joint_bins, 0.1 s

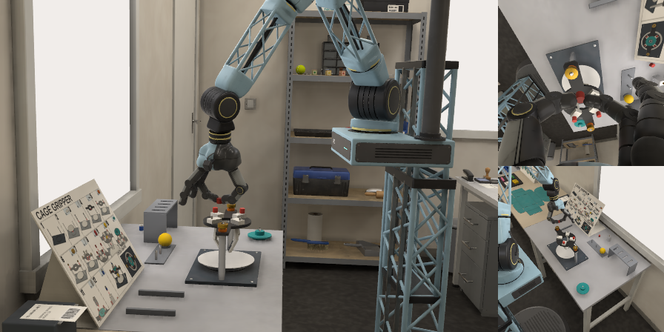R joints -52 40 -20 112 6 37 53, 550 304 227, -1 -20 -98, 93 -37 7, 9, tips 0 -18 157, 30 98 174, 0 14 159, -30 97 176. Torso joints 650. Base. Camera 515 1873 574, -3 -99 -15, -100 2 3

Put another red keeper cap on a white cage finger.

135 130 127 129 134 127 131 0 128 128 128 128 128 128 128 128 128 128 128 128 128 128 128 128
